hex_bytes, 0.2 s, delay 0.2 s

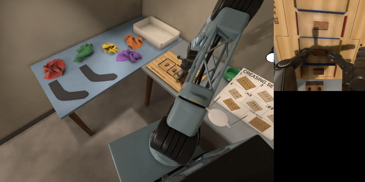R 400 874 758, 2 100 6, 76 -5 65, 59, tips 0 -45 176, 30 122 159, 0 38 178, -30 124 157. Base. Head -25 56. Camera 922, 0 83 55, 100 0 0

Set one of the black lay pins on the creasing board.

6FD81A6C180E8056D2C6E80084B7FF8008008008007A97FB800800800800800800800800
